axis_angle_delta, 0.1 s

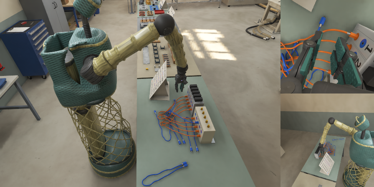R 716 -35 165, 0 7 -100, 100 3 0, 28. Base. Camera 307 -1196 1141, 4 76 -65, 99 -10 -5

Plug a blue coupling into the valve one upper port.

position: -0.2 0.3 -0.9; rotation: -0.59 0.03 -0.80 2.5; gripper: 3.1
base: 0.0 0.0 0.0
